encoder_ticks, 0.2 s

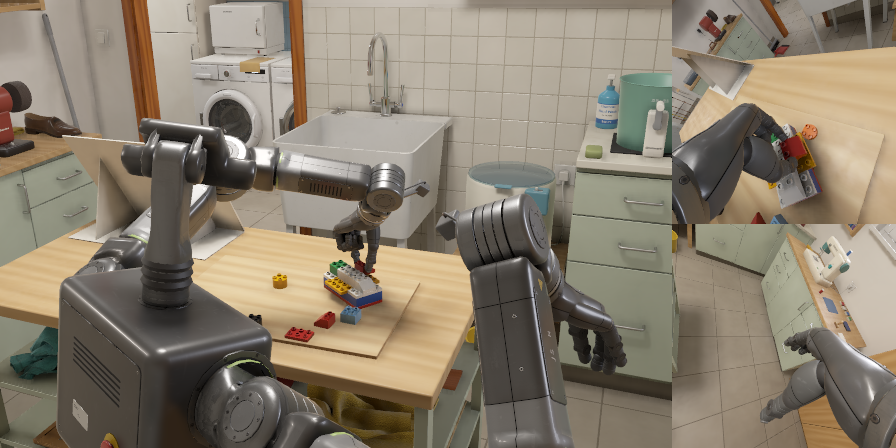R joints 145 89 -77 122 96 -111 43, 330 -406 232, 0 0 -100, 98 -20 0, 96, tips 15 -12 123, 21 106 124, 4 106 125, -13 107 122, -28 104 102. L joints 127 20 -119 73 90 -102 126, 608 220 75, 0 0 -100, -14 -99 0, 15, tips 15 -25 124, 15 -66 125, 7 -45 62, -10 -43 56, -22 -42 51. Torso joints 167. Base. Camera -296 -776 687, 60 71 -36, 76 -65 -3
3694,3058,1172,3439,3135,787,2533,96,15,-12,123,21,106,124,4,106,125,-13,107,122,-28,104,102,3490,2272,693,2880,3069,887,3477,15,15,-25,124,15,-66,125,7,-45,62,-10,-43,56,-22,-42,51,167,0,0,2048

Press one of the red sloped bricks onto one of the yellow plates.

3694,3058,1172,3439,3135,787,2533,96,15,-12,123,21,106,124,4,106,125,-13,107,122,-28,104,102,3483,2275,692,2887,3066,891,3486,0,17,-46,118,18,-46,119,7,-46,63,-11,-43,55,-22,-42,51,167,0,0,2048
